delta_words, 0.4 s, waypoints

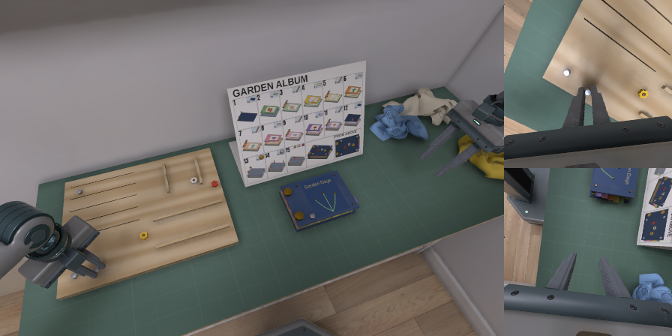R 497 583 426, -24 97 -8, -32 0 95, 50. L -370 676 172, 0 100 1, 50 -1 86, 14. Base. Camera 1522, 1 82 57, 100 -1 0

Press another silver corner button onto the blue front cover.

R right 1 down 1 away 1 tipaway 0 L right 137 up 14 away 65 ccw 10 close 14 B500500500
